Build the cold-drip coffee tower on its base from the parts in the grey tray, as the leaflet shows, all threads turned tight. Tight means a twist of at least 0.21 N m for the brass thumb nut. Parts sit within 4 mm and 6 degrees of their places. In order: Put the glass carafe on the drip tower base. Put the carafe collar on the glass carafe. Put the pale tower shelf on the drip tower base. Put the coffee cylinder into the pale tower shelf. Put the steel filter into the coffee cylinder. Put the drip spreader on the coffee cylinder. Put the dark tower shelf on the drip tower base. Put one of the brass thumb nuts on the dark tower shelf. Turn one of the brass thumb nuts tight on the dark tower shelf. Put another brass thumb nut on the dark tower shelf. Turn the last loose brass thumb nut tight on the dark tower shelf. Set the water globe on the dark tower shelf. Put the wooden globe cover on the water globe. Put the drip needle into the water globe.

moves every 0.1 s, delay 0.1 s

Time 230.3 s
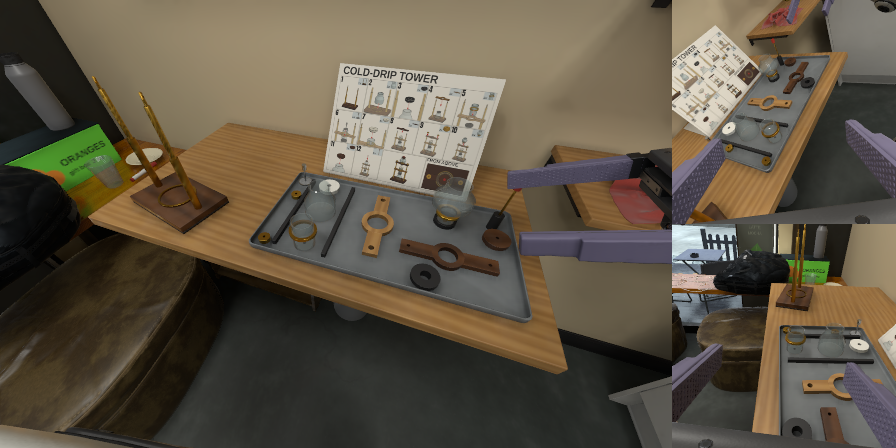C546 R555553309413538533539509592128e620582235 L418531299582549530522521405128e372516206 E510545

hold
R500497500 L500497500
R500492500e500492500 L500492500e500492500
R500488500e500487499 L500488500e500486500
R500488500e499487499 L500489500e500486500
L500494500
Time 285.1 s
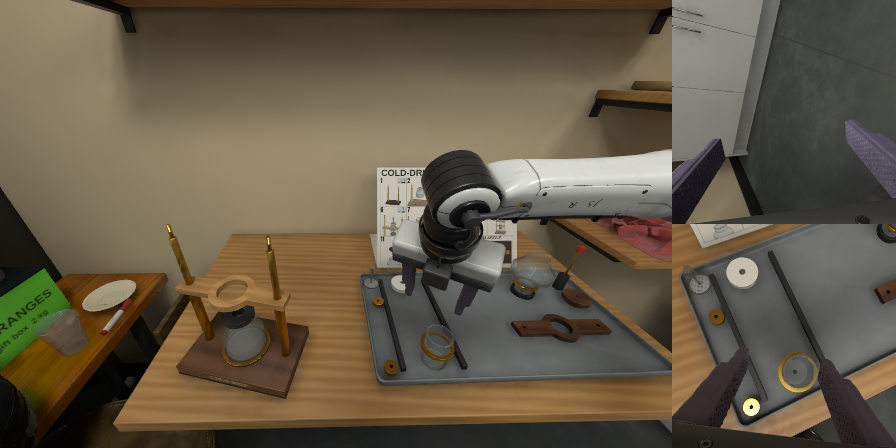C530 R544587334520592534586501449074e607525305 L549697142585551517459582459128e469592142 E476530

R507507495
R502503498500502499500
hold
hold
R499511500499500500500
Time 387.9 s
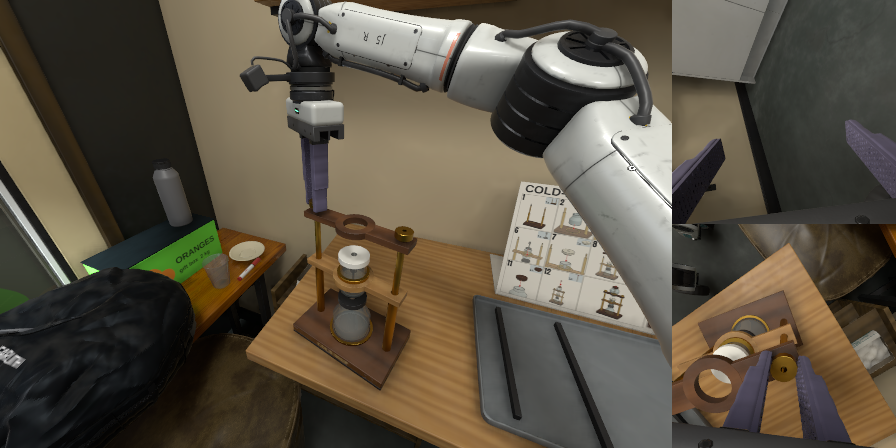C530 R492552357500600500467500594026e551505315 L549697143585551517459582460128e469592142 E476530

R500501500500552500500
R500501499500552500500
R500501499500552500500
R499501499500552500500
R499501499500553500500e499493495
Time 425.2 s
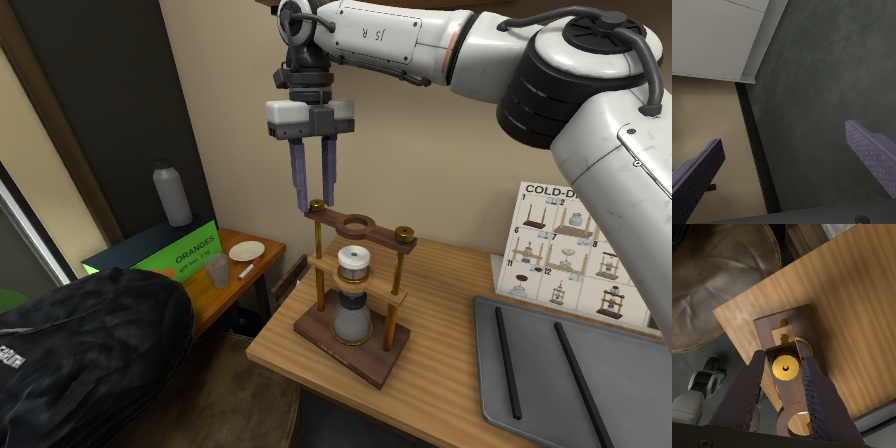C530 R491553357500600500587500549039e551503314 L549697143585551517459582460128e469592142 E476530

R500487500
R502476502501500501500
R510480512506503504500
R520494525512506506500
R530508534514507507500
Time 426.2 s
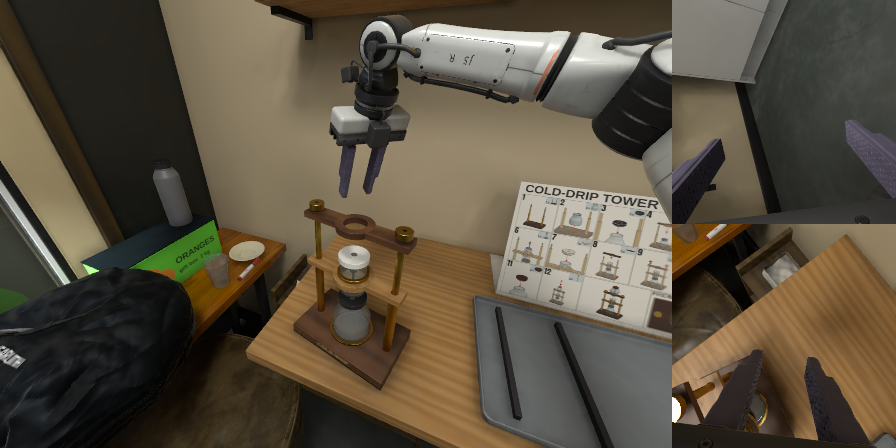C530 R511555379489595529593500536045e576505313 L549697143585551517459582460128e469592142 E476530

R528524529508504502540e522512498
R521518522506502502535
R512510512
hold
hold
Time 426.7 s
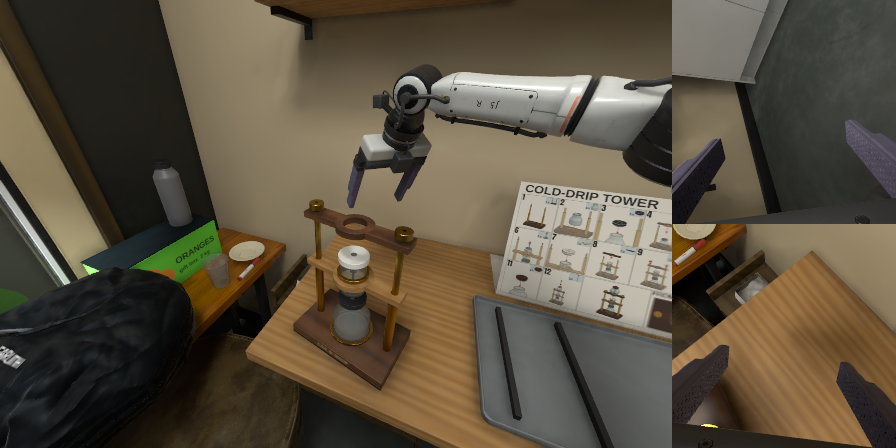C530 R524566392486590541595500530114e587512313 L549697142585551517459582459128e469592142 E476530

R500500500
hold
R500500500
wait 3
B500500499
B500500494
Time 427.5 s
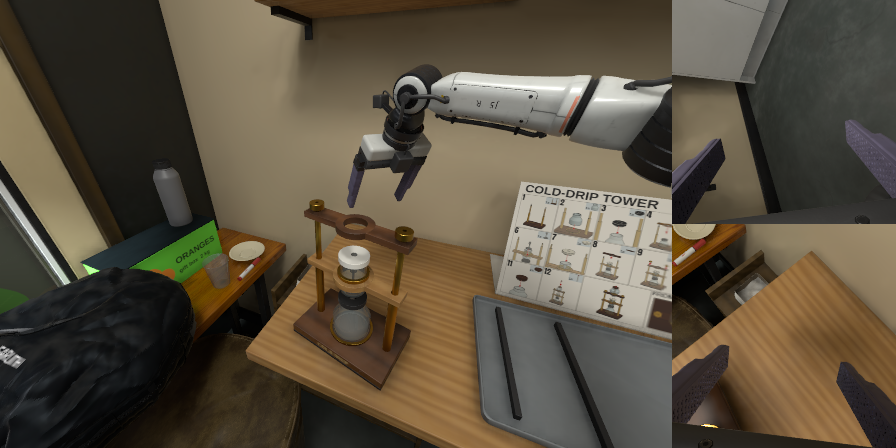C530 R524566392487590541595500530114e587512313 L549697143585551517459582460128e469592142 E476530

B500500485
B500500474
R502500500 B500500463
B500500453
B500500444
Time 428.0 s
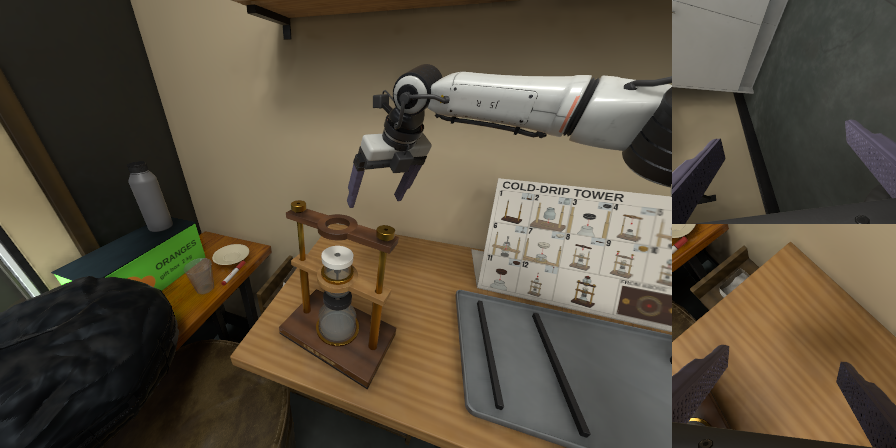C530 R524566392487590541595500530114e587512313 L549697143585550517459582460128e469592142 E476530

R501500500500501500500 L499500500 B500500437
B500500431
B500500427
B500500424
B500500422
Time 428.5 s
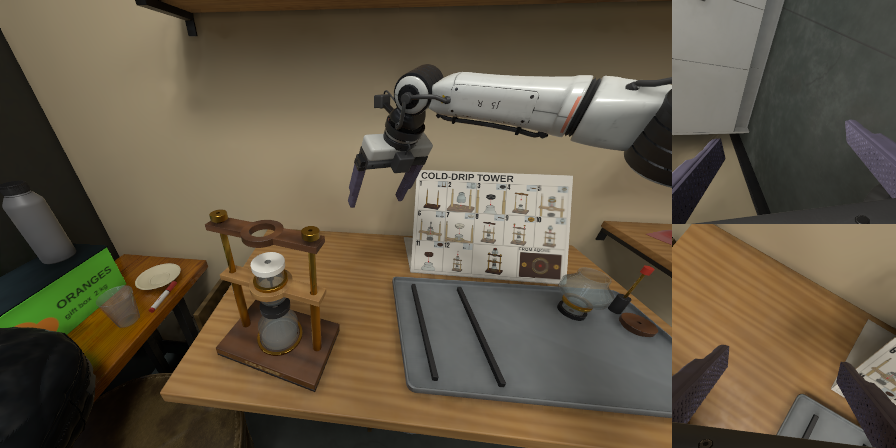C530 R525566393487590542596500529114e588512313 L549697142585551517459582459128e469592142 E476530

B500500422
B500500424
B500500427
B500500432
B500500438
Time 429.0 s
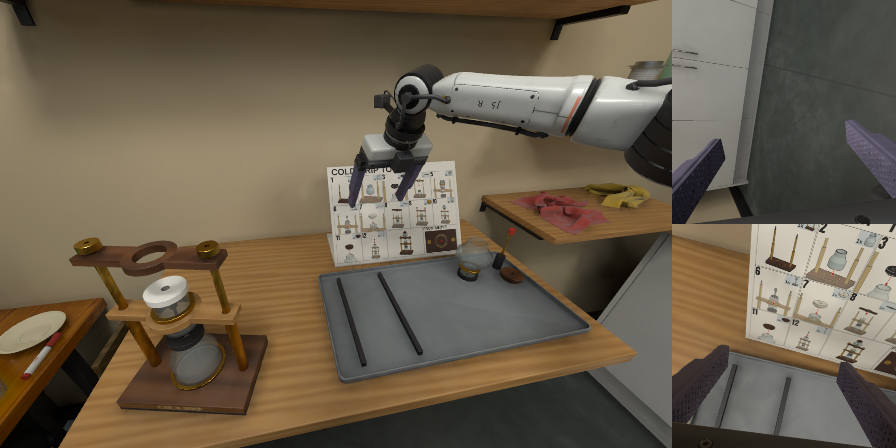C530 R525566392487590542596500529114e588512313 L549697143585551517459582460128e469592142 E476530

B500500446
B500500454
R499500500 B500500464
B500500474
R499500500 L501500500 B500500486
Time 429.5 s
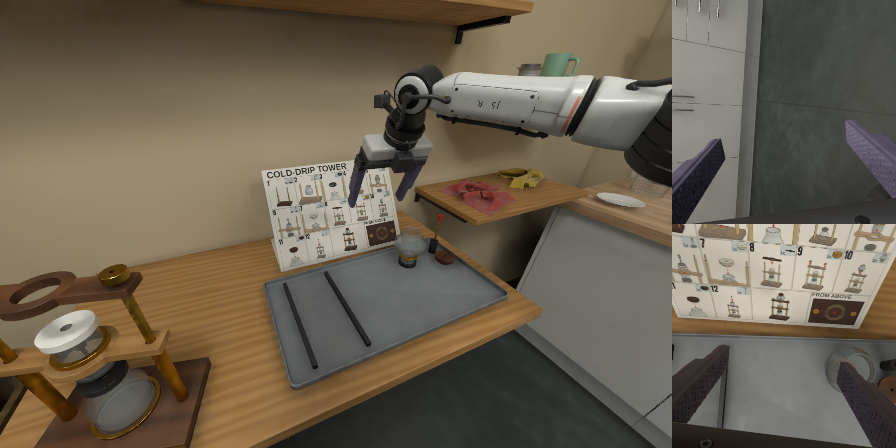C530 R524566392487590542596500529114e587512313 L549697143585551517459582460128e469592142 E476530

R498500500
hold
hold
hold
R501500500500499500500
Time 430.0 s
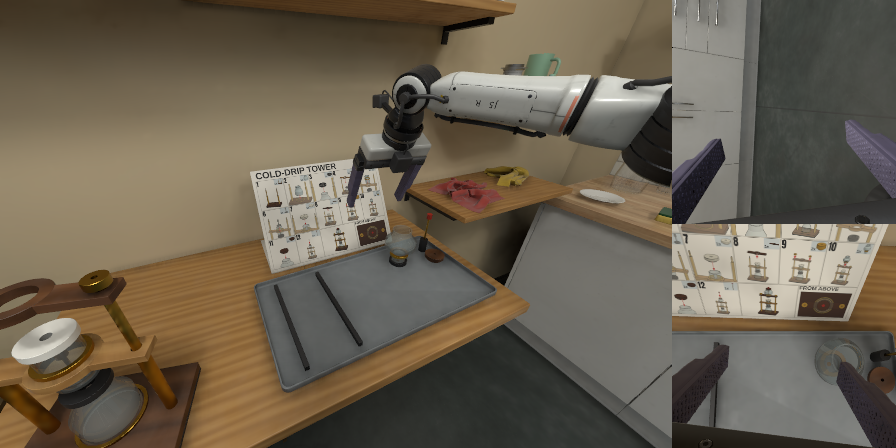C530 R524566392487590542596500529114e587512313 L549697142585550517459582460128e469592142 E476530

hold
hold
R508507506502501501500
R518515514505503501500
R528522521509505502500
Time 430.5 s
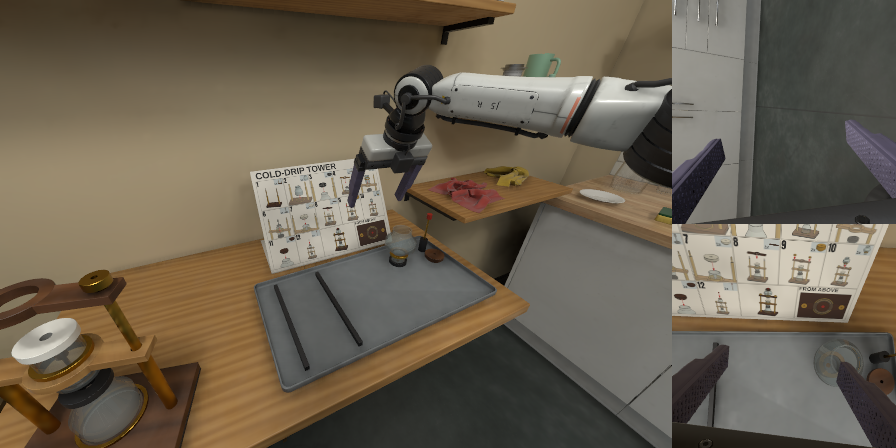C530 R525567394487589543595500530114e589513313 L550697143585550517459582460128e469592142 E476530

R534525526512506503500
R537527528514506504500
R535527527513506503500
R526524519509504502500e516522496
R515520511505502501500e509516498
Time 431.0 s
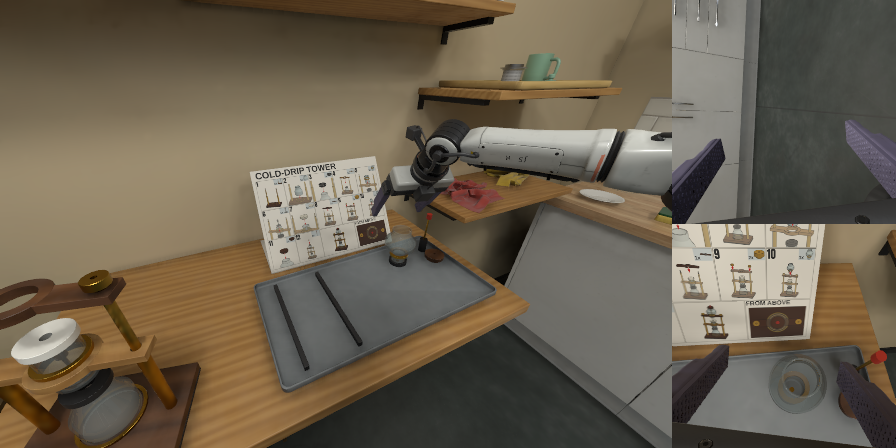C530 R543581407488578561598500519114e601523309 L549697143585551517459582460128e469592142 E476530

R508512505
hold
hold
R500500500
R500502501
R501510502
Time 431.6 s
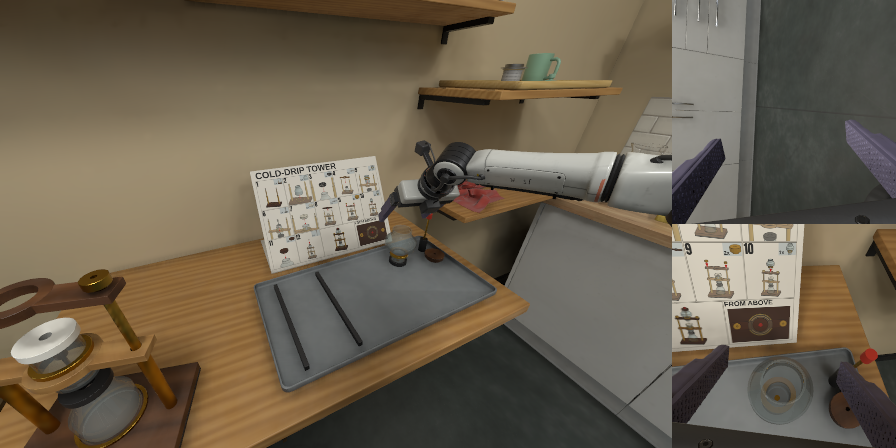C530 R547586410488575565598500518114e603527309 L549697143585551517459582460128e469592142 E476530

R503519502501500500500
R503528501
R501532500
R500532500e499516504
R500530501e498514504
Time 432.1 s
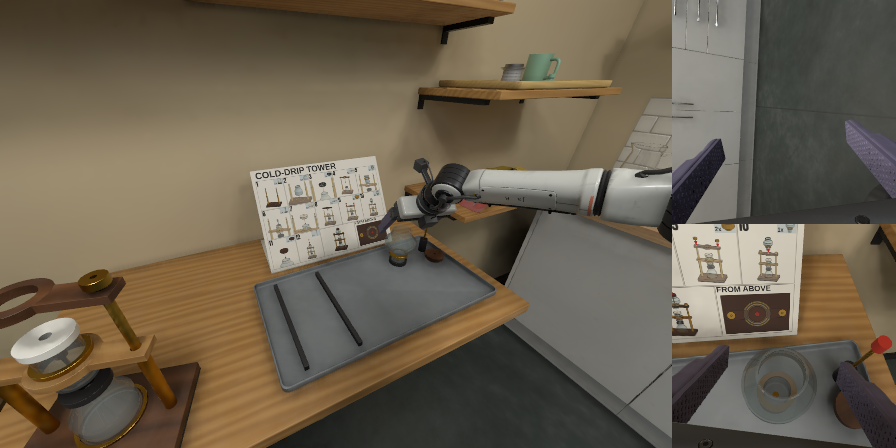C530 R548597411488575566598500518114e603531310 L549697143585551517459582460128e469592142 E476530

R501524500
R499516500
R499508500
hold
hold
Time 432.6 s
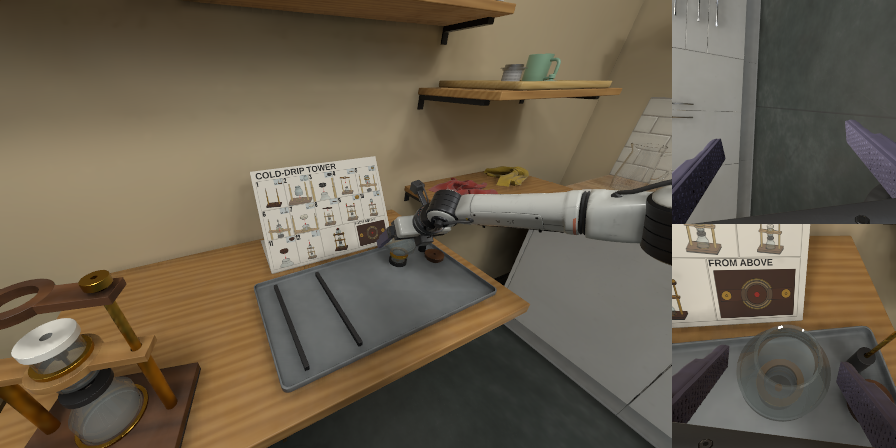C530 R548609411488574566598500518114e602536311 L549697143585551517459582459128e469592142 E476530

R500500500500500500460
R500500500500500500460
R500500500500500500460
R500499500500500500460
R500499500500500500490
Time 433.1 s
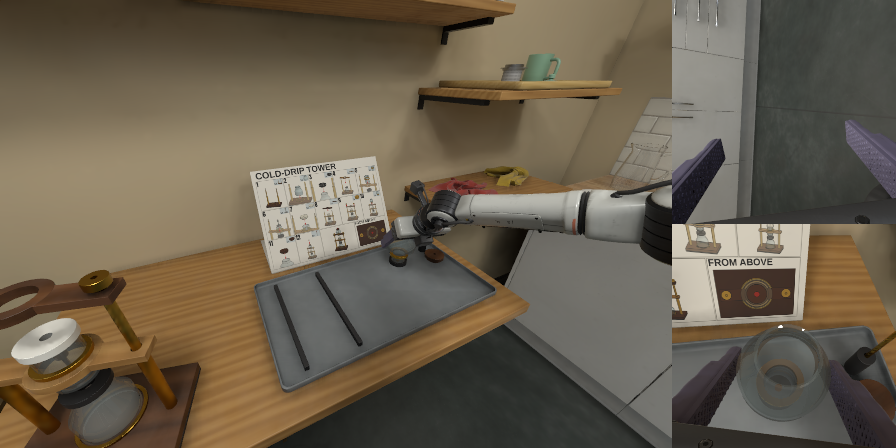C530 R548609411488574566598500518089e602536311 L549697143585551517459582460128e469592142 E476530

R500499500500500500490
R500499500500500500490
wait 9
R500487499
R499474498
R495470495
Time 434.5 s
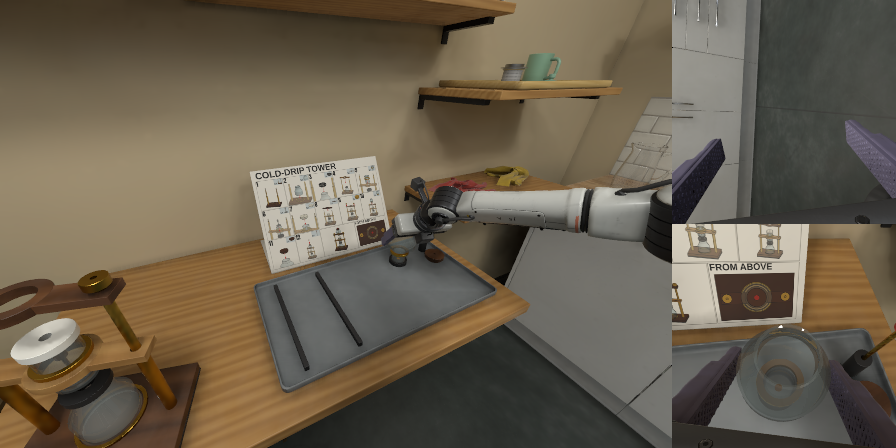C530 R548605411488574566598500518089e602536311 L549697142585551517459582459128e469592142 E476530

R489473492
R477476484
R467478475e494487502
R461478471
R460479471
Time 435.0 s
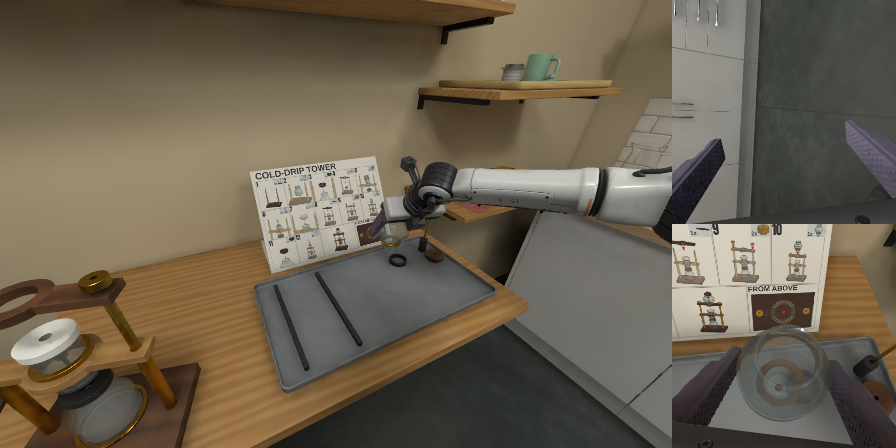C530 R537591402488574566598500518089e603531310 L549697142585551517459582459128e469592142 E476530

R459481472
R459481472e480485508
R458481472e476482508
R458481472e473484509
R458480473e471483508
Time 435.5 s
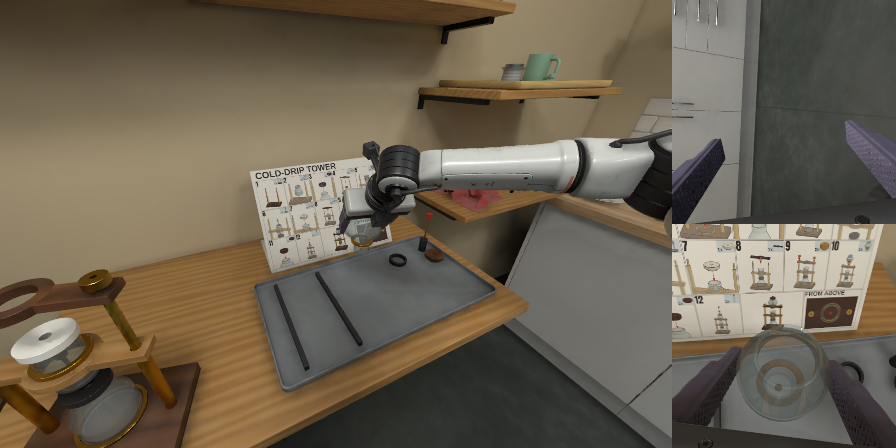C530 R514580386489574566598500517089e593522314 L549697143585550517459582460128e469592142 E476530

R458480474e469483507
R457479474500497500500e470484505
R457480474500494500500e473486503
R457479474500492501500e473486501
R456478474500491501500e475486499
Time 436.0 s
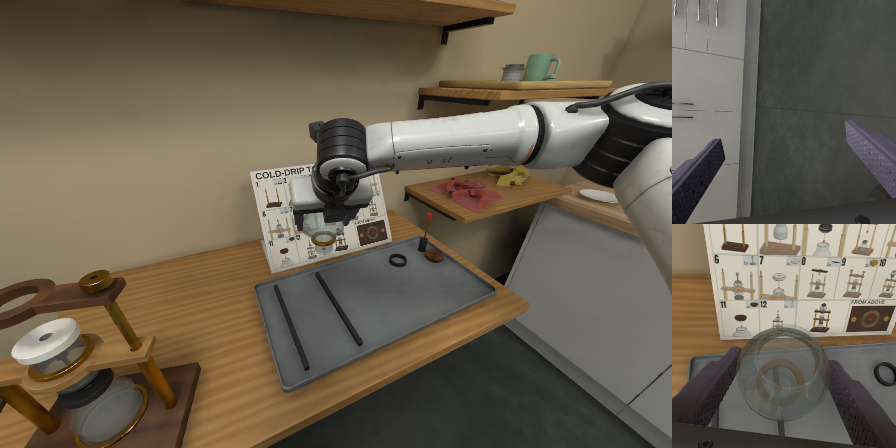C530 R493571373486575565598499522089e577514317 L549697142585550517459582460128e469592142 E476530

R456478474500489500500e475486498
R456478474500488500500
R457477474500487500500
R457477473500487500500
R457476472500486501500
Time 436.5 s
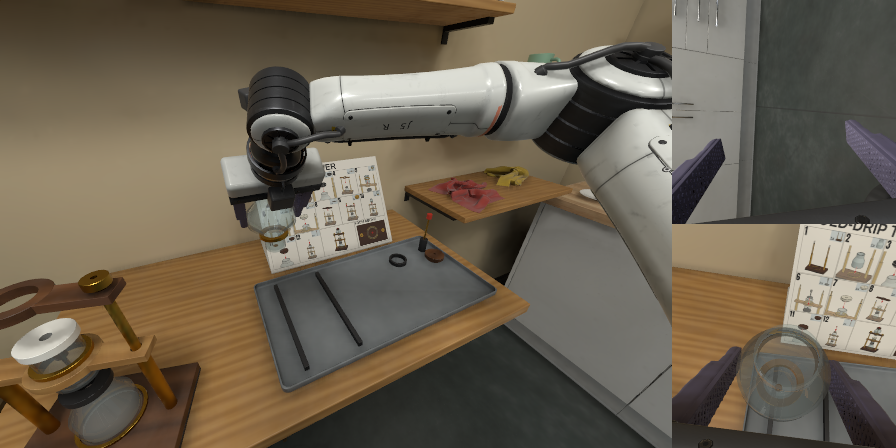C530 R467558357472575560590499543089e563507316 L549697142585551517459582459128e469592142 E476530

R457476471500484501500e479491495
R459477470500483500500e480491494
R459477469500483500500e480493494
R460476467500482501500
R461476466500481501500
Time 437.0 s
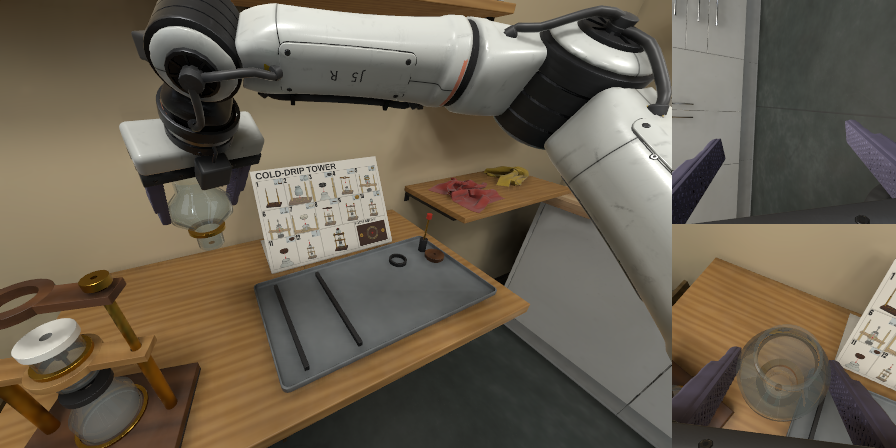C530 R444545341455575548573500568089e550503314 L549697143585550517459582460128e469592142 E476530

R463478464500480501500
R464479462500480500500
R465480459500480500500
R467482457500480501500
R469485455500479501500
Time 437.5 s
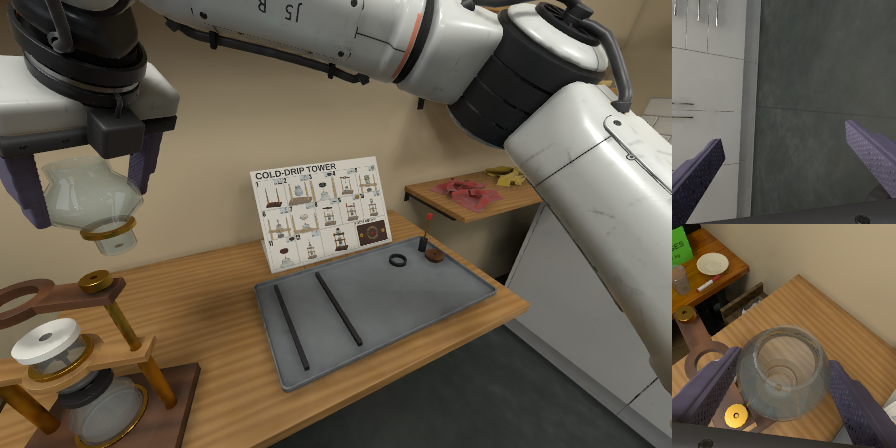C530 R424533320441575528543500591089e538502310 L549697143585550517459582460128e469592142 E476530

R472489456500479501500
R479496464500483501500
R487502475500488501500
R495503488500494500500
R499501496500498500500
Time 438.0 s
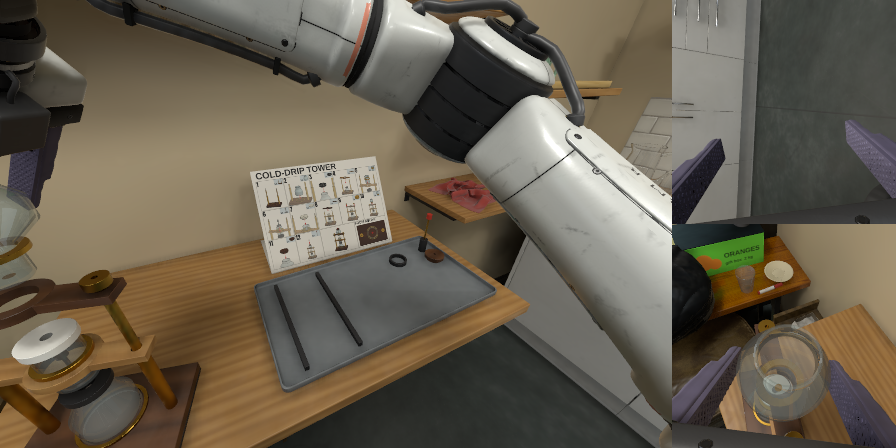C530 R413530302434575510514500599089e528504308 L549697143585550517459582460128e469592142 E476530

hold
hold
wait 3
R500500501
hold
hold
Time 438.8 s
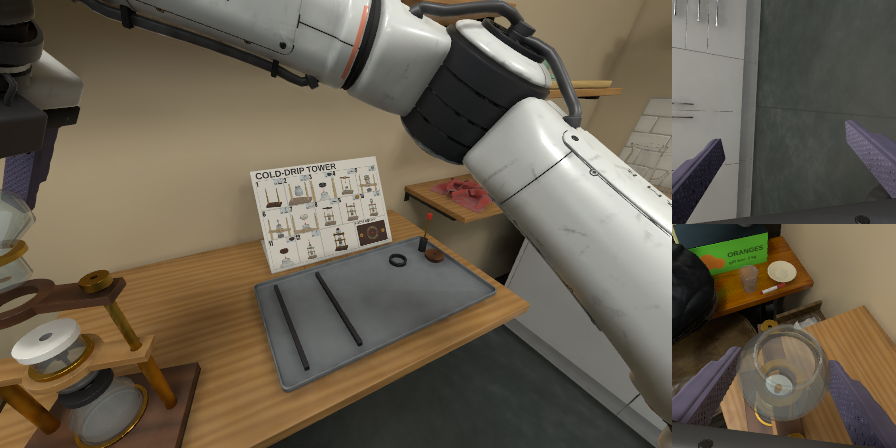C530 R412531301434575508513500599089e527504308 L549697143585551517459582460128e469592142 E476530

hold
R492508502
R486515503
R488517503
R495515501501500501500
R500517500
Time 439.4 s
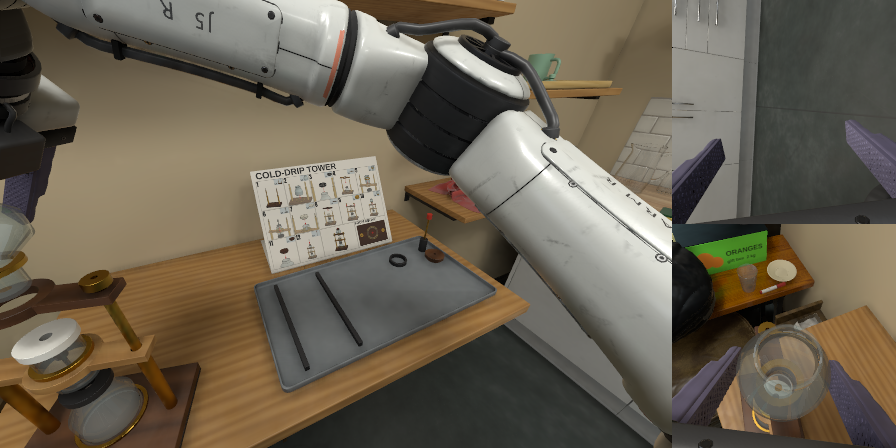C530 R408536302434575508513500599089e524507308 L550697142585550517459582459128e469592142 E476530

R501519500
R500518500
R500513500
R500507500
hold
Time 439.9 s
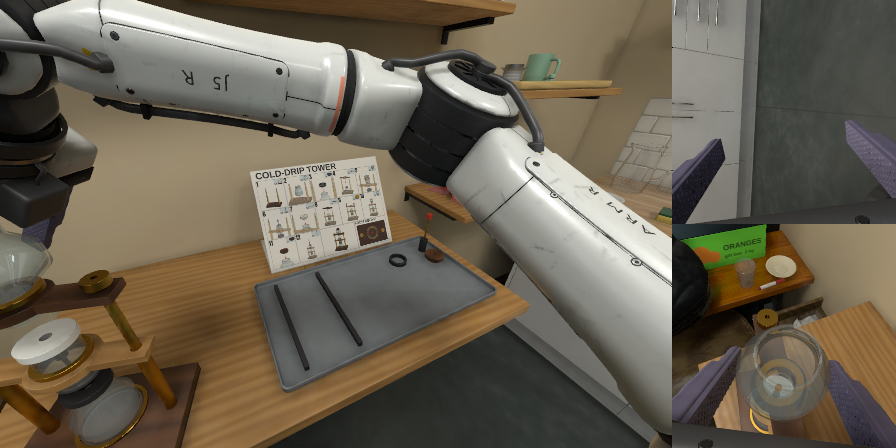C530 R408545302434574509513499599089e525510310 L549697142585551517459582459128e469592142 E476530

hold
R500502500500500499515
hold
hold
R500502499500500500500
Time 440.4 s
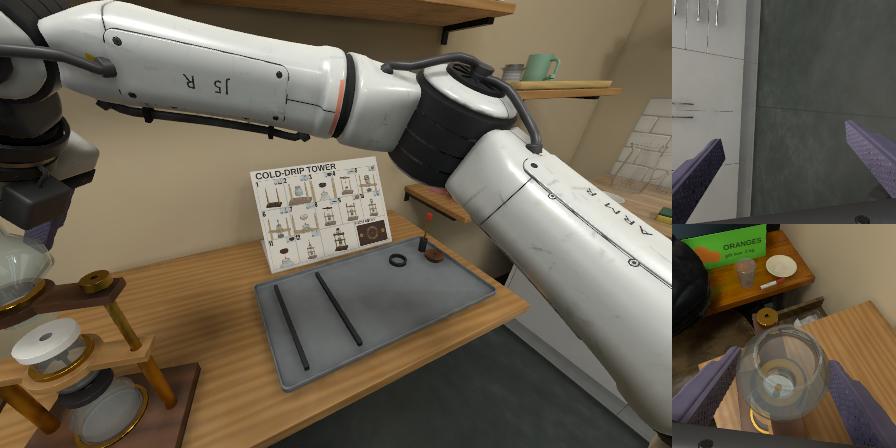C530 R408545302434574509513500599089e525511310 L549697143585551517459582460128e469592142 E476530

hold
R500500500
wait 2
R506488500
R513477499
R521474501
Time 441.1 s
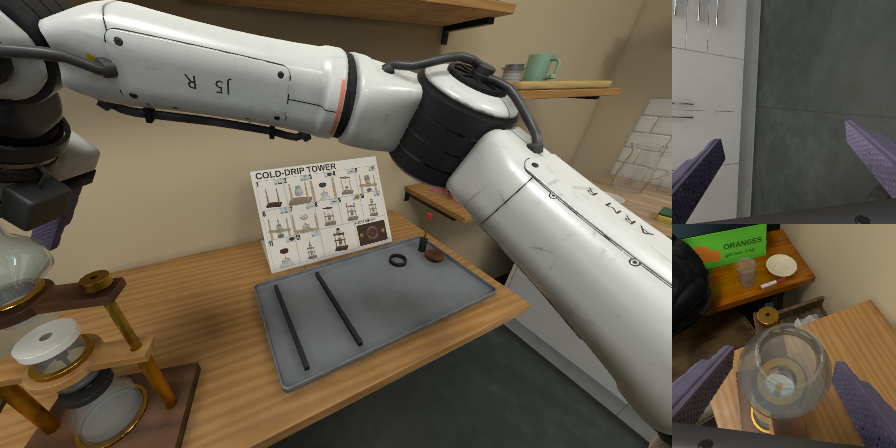C530 R409544302434574509513500599104e526510310 L550697142585550517459582459128e469592142 E476530

R526480505
R535490514e534496510
R544502521500500500466
R547510525
R546514526
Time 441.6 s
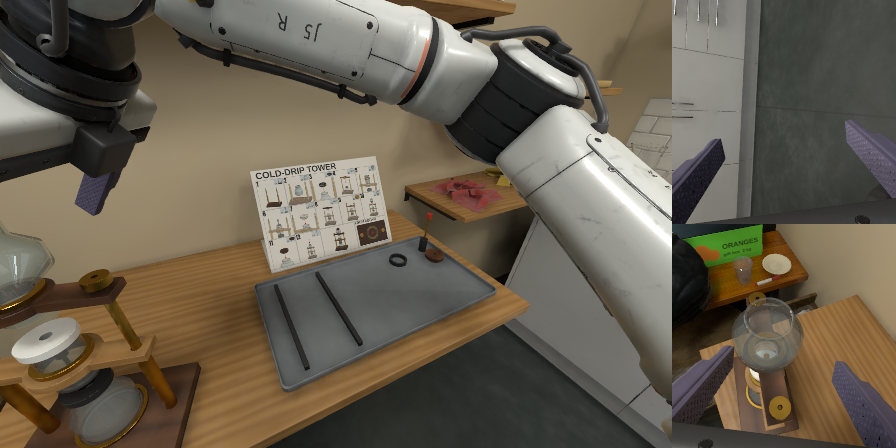C530 R426536307433574509513499599104e542507315 L549697143585550517459582460128e469592142 E476530

R545518527
R545520528499502499500
R544520529499506499500
R544521529500509499500
R544521530500511499500e541512496
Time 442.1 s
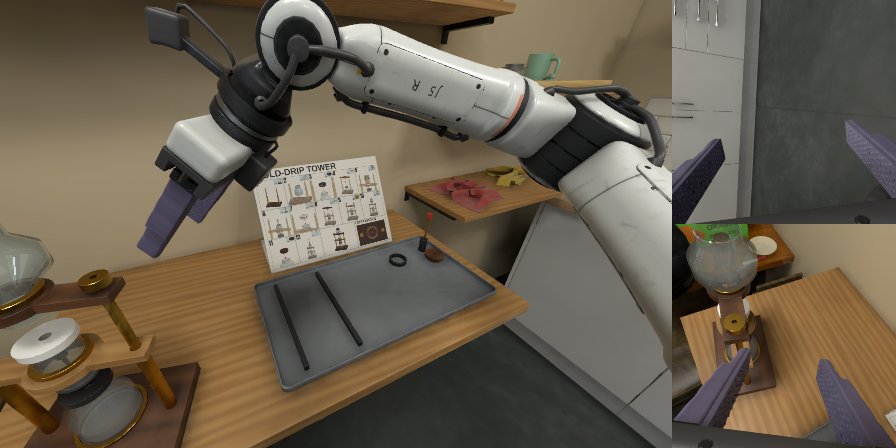C530 R448544321433574510515500599070e567517320 L549697142585551517459582459128e469592142 E476530

R543522530500512499500e539510493
R543521531500514499500
R543521531500515499500
R543522532500515499500
R544522532500516500500
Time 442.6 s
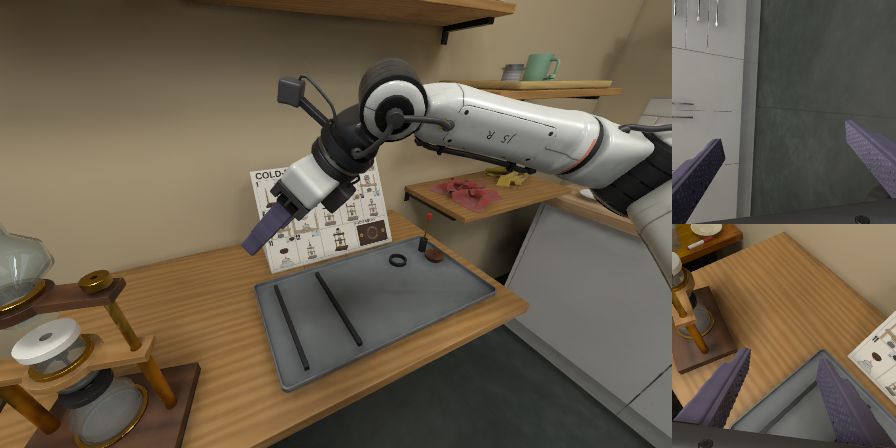C530 R474557339439574527540500592070e589525317 L549697143585551517459582459128e469592142 E476530

R544521532500517500500
R544520532500517499500e525509486
R544521533500518499500
R544520533500519500500
R544521532500519500500
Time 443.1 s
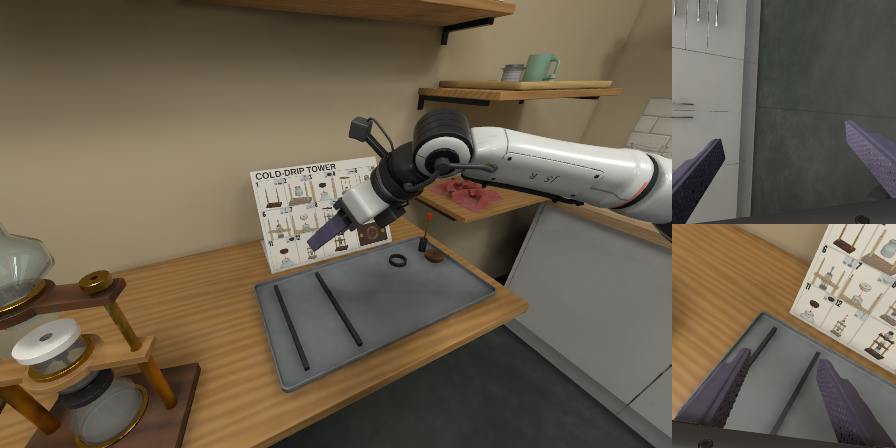C530 R499569357450574545567500575070e604532309 L549697142585551517459582460128e469592142 E476530

R545520533500519499500
R545519533500519499500
R546519533500519500500
R546518532500520500500e507503493
R545518532500520500500
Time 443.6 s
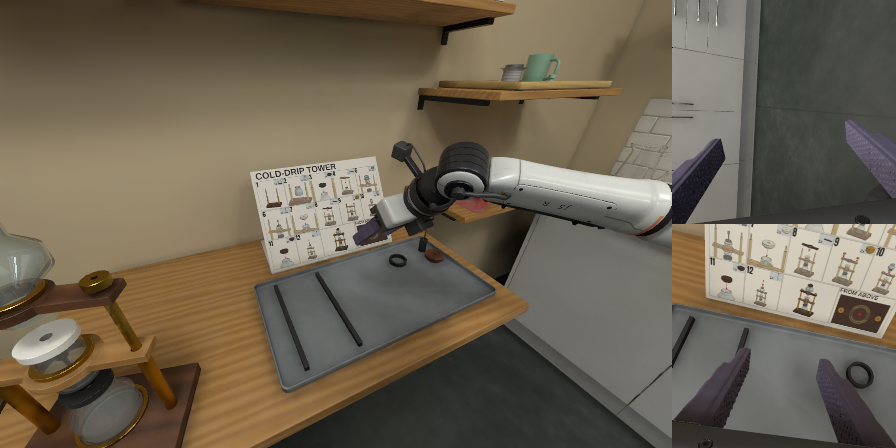C530 R523580375469574559589500547070e612538303 L549697143585551517459582460128e469593142 E476530

R545517532501519500500
R546518532500519499500
R546518532500519499500
R546518531500519500500
R546517530501518500500
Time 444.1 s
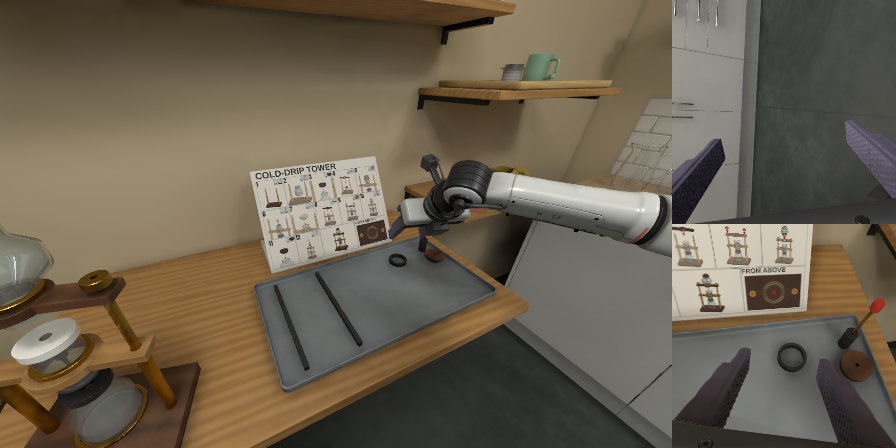C530 R548589392492575566599500512070e613540302 L549697142585550517459582460128e469592142 E476530

R545517530501518500500e493502507
R545518530500519500500e490499509
R543517529500518500500
R534516523501513499500
R523514515501509499500
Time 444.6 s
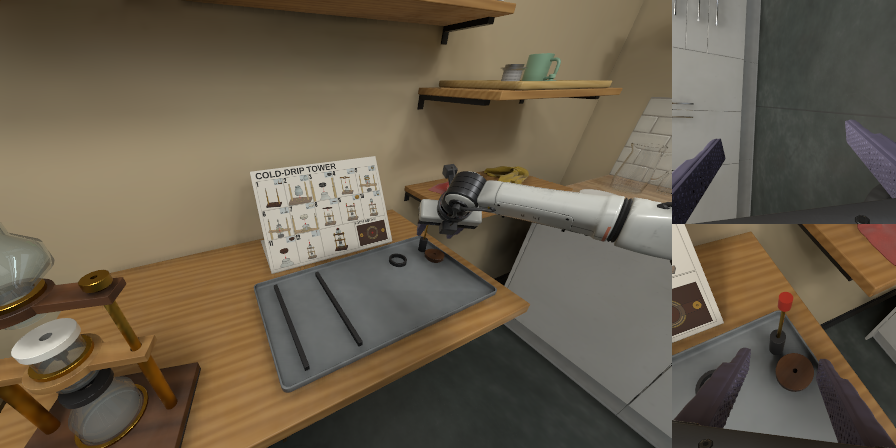C530 R573599409515575565597500477070e609541306 L549697143585550517459582460128e469592142 E476530

R511508508
hold
R500499500500500500500
hold
R499500500501501500500
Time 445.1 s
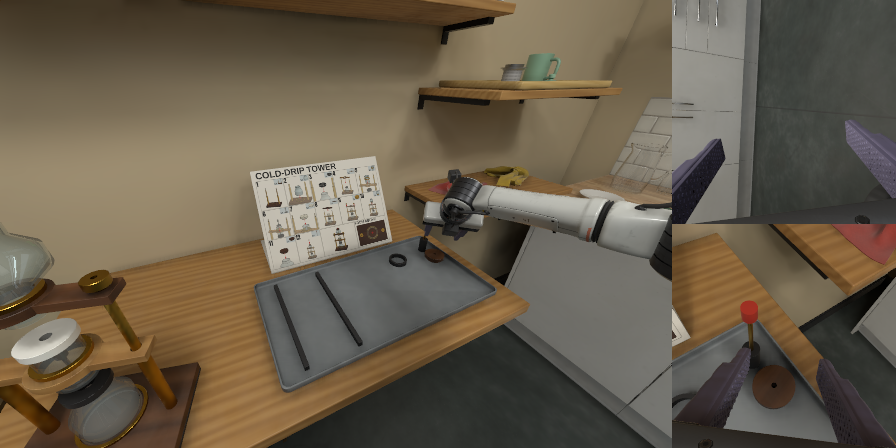C530 R579603413521574564595500469070e607542308 L549697143585550517459582460128e469592142 E476530

R499502500504504498500
R498506501507508497500
R497513502510511496500
R497521502510511496500
R498528501507507497500
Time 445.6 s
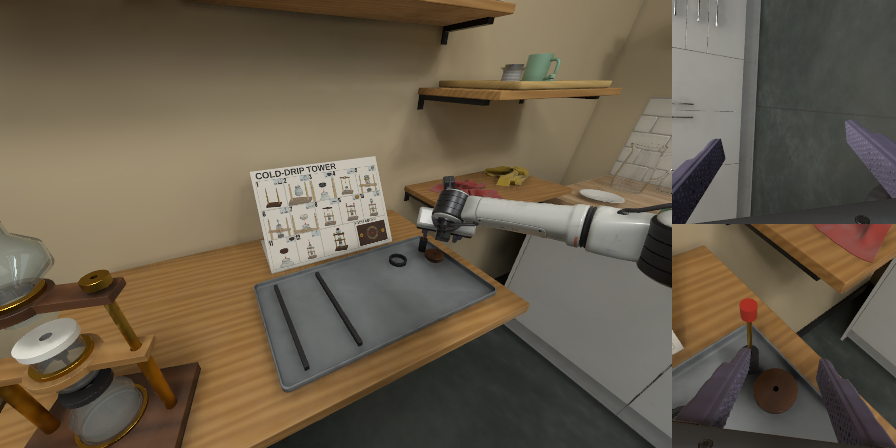C530 R579606413531567568591500459070e604544310 L549697143585551517459582460128e469592142 E476530

R499531500
R500526500501501500500
R500518500
R501509500
hold
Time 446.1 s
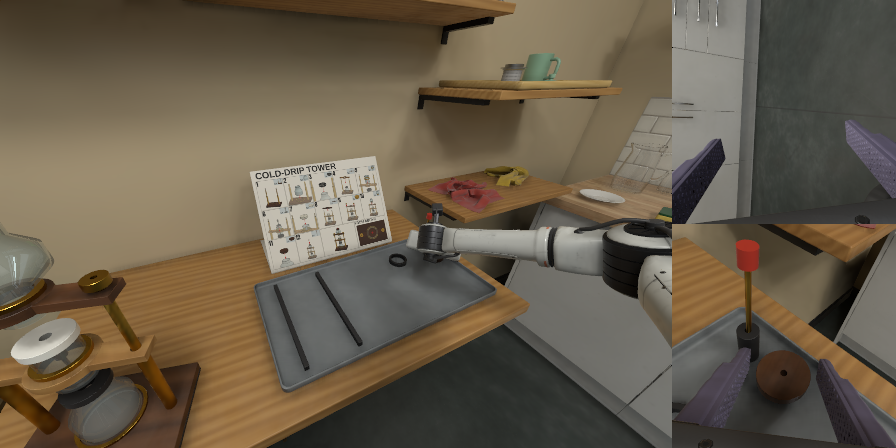C530 R578619414537562570588500453070e599550314 L549697142585551517459582460128e469592142 E476530

R499500500
R499500500500500500460
R500500500500500500460
R500500500500500500460
hold
hold
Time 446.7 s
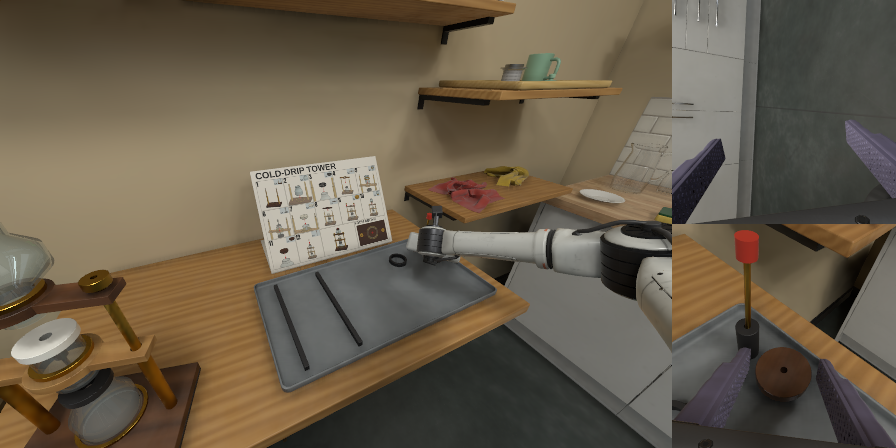C530 R578620414537562570588500453070e599551314 L549697143585551517459582460128e469592142 E476530

hold
hold
R500500500500500500460
R500500500500500500490
R500500500500500500490
R500500500500500500490
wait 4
R500500500500500500515
hold
hold
hold
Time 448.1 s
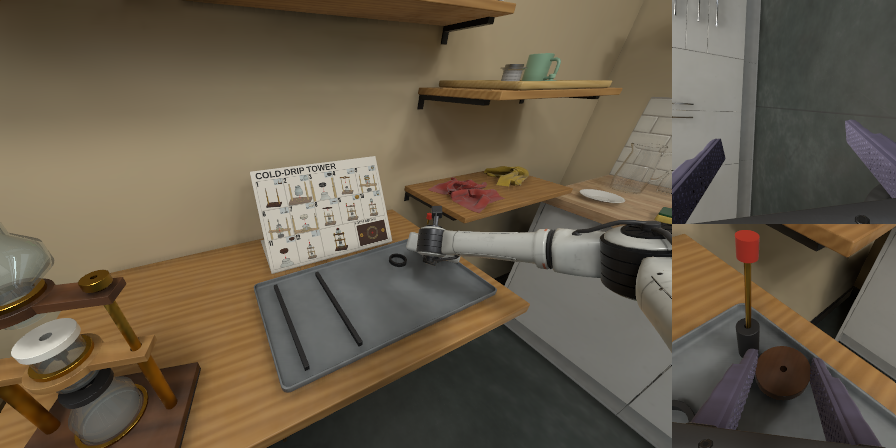C530 R578620414537562570588500453055e599551314 L549697143585551517459582460128e469592142 E476530

hold
hold
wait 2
R500489500
R500478500e505489498
R500471500e506486497
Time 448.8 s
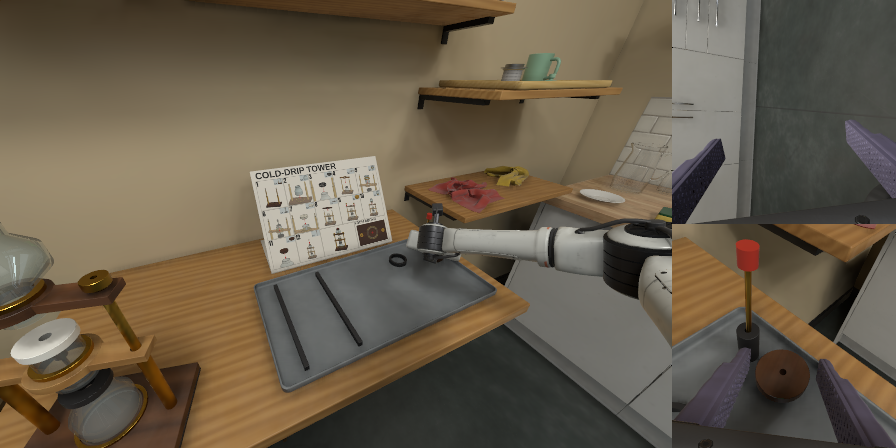C530 R578617414537562570588501453070e599550313 L549697143585551517459582459128e469592142 E476530

R501469499
R500472500
R500478500
R500488500
R501497500
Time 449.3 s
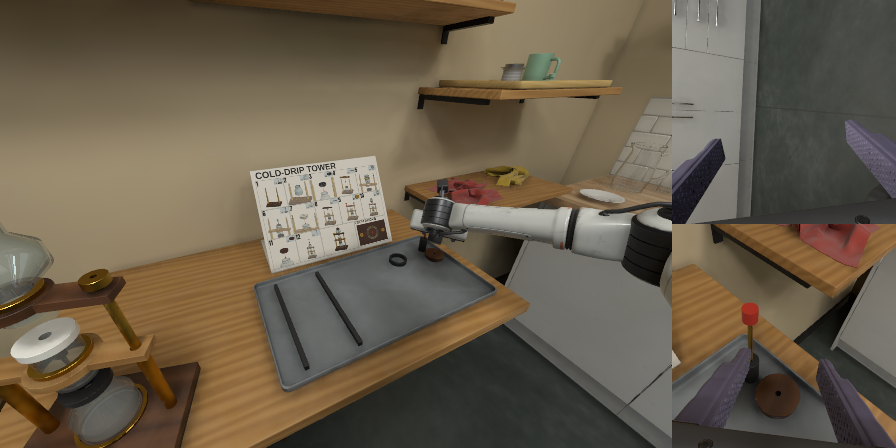C530 R578603414537562570588500453070e602544312 L549697143585550517459582460128e469592142 E476530

hold
hold
R499511501500500499500
R499524501
R500532501
